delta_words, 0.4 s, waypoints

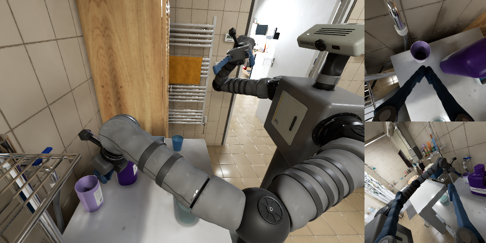R 199 127 656, -41 21 -89, -81 37 46, 124. L -235 454 386, -41 89 22, 46 -1 89, 0. Camera 627, 3 50 86, 100 -5 0

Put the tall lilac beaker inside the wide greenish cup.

R tipaway 0 L left 56 down 8 away 4 tipaway 2 tipleft 4
